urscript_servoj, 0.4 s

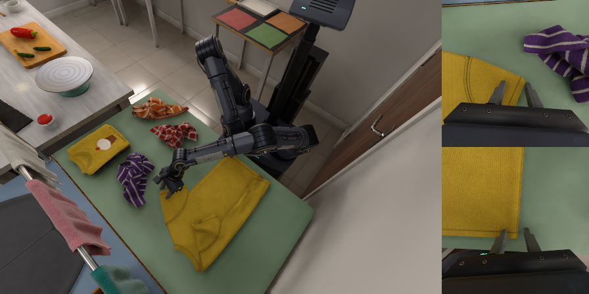R joints -13 28 28 123 -37 52 60, 310 -43 823, 0 0 -100, 14 -99 0, 37. L joints -32 68 1 53 -37 48 37, 656 -121 826, 46 -9 -88, -21 -98 -1, 42. Torso joints 397. Base. Camera 770 219 1747, -43 -29 -86, -65 75 7
servoj([-0.2222, 0.4942, 0.4958, 2.1487, -0.6508, 0.9062, 1.0532]) # right
rq_move(170) # right
servoj([-0.5512, 1.1834, 0.0239, 0.9213, -0.6431, 0.8371, 0.6518]) # left
rq_move(159) # left
set_torso([0.397])
set_base([0.000, 0.000, 0.0000])

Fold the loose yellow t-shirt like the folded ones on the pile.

servoj([-0.2276, 0.5142, 0.4756, 2.1661, -0.6800, 0.8698, 1.0742]) # right
rq_move(186) # right
servoj([-0.5451, 1.2121, 0.0237, 0.8984, -0.6415, 0.8256, 0.6495]) # left
rq_move(175) # left
set_base([0.000, 0.000, 0.0001])
